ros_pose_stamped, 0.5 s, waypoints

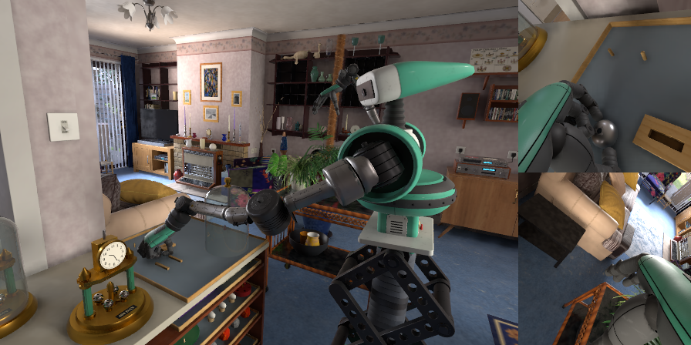R 380 -426 1322, -1 -1 -100, 100 -1 -1, 96, tips 15 -12 123, 21 106 124, 4 106 125, -13 107 122, -28 104 102. L 681 360 813, 9 -7 -99, -62 -79 0, 22, tips 16 -21 106, 17 -72 108, 6 -43 75, -10 -40 66, -21 -39 60. Base. Camera -65 957 1332, 49 -84 -22, -86 -51 4
right_pose: {position: {x: 0.3799, y: -0.4263, z: 1.3223}, orientation: {x: 0.711, y: 0.703, z: -0.006, w: 0.002}}
right_gripper: {position: 0.0960}
right_thumb: {thumb_x: 0.0150, thumb_y: -0.0121, thumb_z: 0.1231}
right_index: {index_x: 0.0211, index_y: 0.1057, index_z: 0.1242}
right_middle: {middle_x: 0.0040, middle_y: 0.1063, middle_z: 0.1253}
right_ring: {ring_x: -0.0125, ring_y: 0.1067, ring_z: 0.1216}
right_little: {little_x: -0.0281, little_y: 0.1044, little_z: 0.1022}
left_pose: {position: {x: 0.6807, y: 0.3600, z: 0.8127}, orientation: {x: 0.944, y: -0.325, z: 0.052, w: 0.017}}
left_gripper: {position: 0.0217}
left_thumb: {thumb_x: 0.0165, thumb_y: -0.0208, thumb_z: 0.1063}
left_index: {index_x: 0.0168, index_y: -0.0717, index_z: 0.1078}
left_middle: {middle_x: 0.0059, middle_y: -0.0433, middle_z: 0.0747}
left_ring: {ring_x: -0.0098, ring_y: -0.0402, ring_z: 0.0665}
left_little: {little_x: -0.0207, little_y: -0.0389, little_z: 0.0597}
base: {forward: 0.0000, left: 0.0000, turn_left: 0.000}

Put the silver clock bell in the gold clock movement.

right_pose: {position: {x: 0.3798, y: -0.4263, z: 1.3224}, orientation: {x: 0.711, y: 0.703, z: -0.006, w: 0.002}}
right_thumb: {thumb_x: 0.0149, thumb_y: -0.0120, thumb_z: 0.1231}
left_pose: {position: {x: 0.6805, y: 0.3604, z: 0.8118}, orientation: {x: 0.944, y: -0.325, z: 0.053, w: 0.017}}
left_gripper: {position: 0.0139}
left_thumb: {thumb_x: 0.0168, thumb_y: -0.0246, thumb_z: 0.1063}
left_index: {index_x: 0.0172, index_y: -0.0640, index_z: 0.1078}
left_middle: {middle_x: 0.0059, middle_y: -0.0433, middle_z: 0.0746}
left_ring: {ring_x: -0.0099, ring_y: -0.0405, ring_z: 0.0659}
left_little: {little_x: -0.0204, little_y: -0.0389, little_z: 0.0597}
